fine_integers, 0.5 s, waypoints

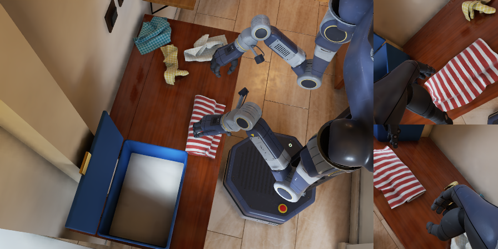R 389 -153 113, -5 7 -100, 91 42 -2, 26, tips 15 27 124, 21 67 125, 4 67 126, -13 68 122, -28 70 109. L 383 90 101, -11 1 -99, -99 2 11, 96, tips 15 12 123, 21 -106 124, 4 -107 126, -12 -107 121, -28 -101 104. Base. Camera 402 538 1233, 7 -37 -93, -97 -23 2
38938,-15286,11334,-16464,-25786,-524,2584,1513,2662,12405,2102,6749,12510,414,6742,12560,-1294,6809,12197,-2783,7013,10942,38338,8995,10060,21478,-21868,-1250,9600,1502,1224,12293,2102,-10561,12425,372,-10664,12558,-1242,-10667,12146,-2767,-10148,10380,0,0,0

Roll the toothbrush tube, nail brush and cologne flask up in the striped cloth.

40965,-19536,11333,-14526,-27740,24,2605,1506,2670,12406,2098,6732,12506,415,6736,12563,-1300,6756,12119,-2775,7019,10939,39662,7203,9467,21997,-21755,-746,9600,1491,1239,12354,2095,-10577,12356,378,-10685,12555,-1236,-10680,12141,-2829,-10414,10215,-6,-1,2
